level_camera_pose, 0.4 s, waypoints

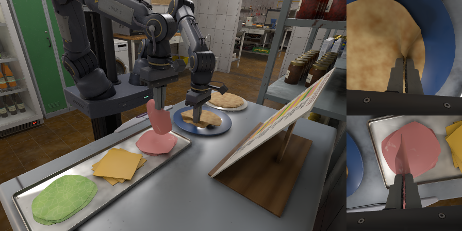R -33 266 557, 0 100 0, -73 0 -68, 3. L 106 376 670, 0 100 0, -60 0 -80, 3. Base. Camera 402, 2 48 88, 100 -4 0
R492566389500600500427500432003 L526594418500600500440500420003 B500500500

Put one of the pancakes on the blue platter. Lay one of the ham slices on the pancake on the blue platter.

R492566389500600500427500432005 L527595418500600500440500420023
